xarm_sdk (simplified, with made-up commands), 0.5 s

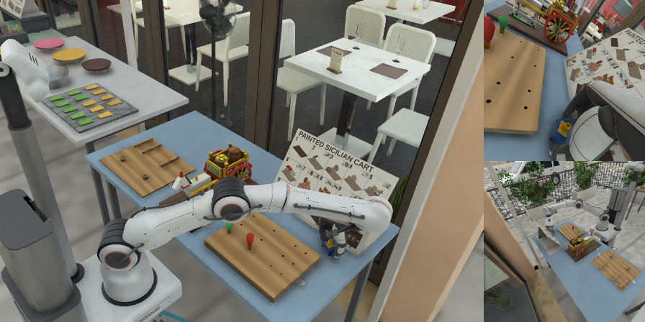R 627 -359 10, -1 0 -100, 43 90 0, 40, tips 22 24 176, 21 109 178, 9 61 106, -14 57 94, -30 56 85. Base. Camera -287 -797 1048, 59 56 -59, 71 -71 3
arm.set_servo_cartesian([627.4, -359.4, 9.6, -179.9, -0.7, 154.5])
arm.set_gripper_position(252)
arm.move_thumb(21.7, 23.6, 176.1)
arm.move_index(21.0, 109.2, 177.7)
arm.move_middle(8.8, 61.5, 105.5)
arm.move_ring(-14.2, 57.2, 93.7)
arm.move_little(-30.3, 55.5, 84.7)
base.move(0.0, 0.0, 0.0)

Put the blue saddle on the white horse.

arm.set_servo_cartesian([627.6, -359.0, 9.4, -179.9, -0.4, 154.5])
arm.set_gripper_position(204)
arm.move_thumb(20.6, 28.6, 176.1)
arm.move_index(21.0, 104.2, 177.8)
arm.move_middle(8.1, 61.5, 105.3)
arm.move_ring(-14.2, 57.3, 93.7)
arm.move_little(-29.4, 55.5, 84.6)
